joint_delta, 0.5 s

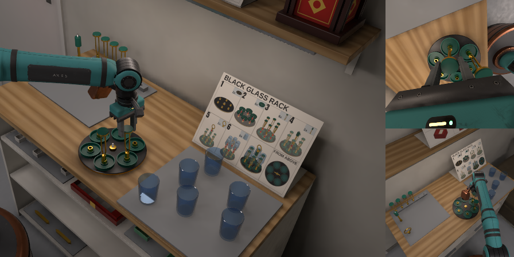R joints 52 5 92 0 82 -124, 463 -512 160, 1 0 -100, -95 31 -1, 40. Base. Camera -449 -1083 1064, 73 27 -63, 43 -90 11

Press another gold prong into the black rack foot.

R497501480497524503509 B500500500
